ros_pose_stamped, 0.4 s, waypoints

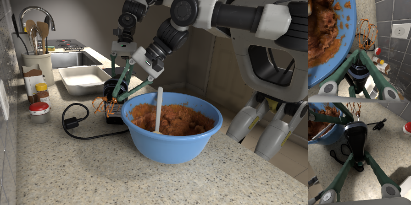R 732 -160 123, 35 54 -77, 84 -55 0, 29. L 799 -19 128, 62 -20 -75, 64 -41 64, 2. Camera 1019 547 381, -48 -77 -41, -86 51 5
right_pose: {position: {x: 0.7321, y: -0.1597, z: 0.1226}, orientation: {x: -0.827, y: -0.448, z: -0.297, w: 0.163}}
right_gripper: {position: 0.0289}
left_pose: {position: {x: 0.7989, y: -0.0189, z: 0.1284}, orientation: {x: 0.808, y: 0.473, z: 0.233, w: 0.263}}
left_gripper: {position: 0.0019}

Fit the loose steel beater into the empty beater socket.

right_pose: {position: {x: 0.7341, y: -0.1562, z: 0.1226}, orientation: {x: -0.827, y: -0.446, z: -0.301, w: 0.163}}
right_gripper: {position: 0.0000}
left_pose: {position: {x: 0.7906, y: -0.0335, z: 0.1284}, orientation: {x: 0.811, y: 0.469, z: 0.227, w: 0.265}}
left_gripper: {position: 0.0000}
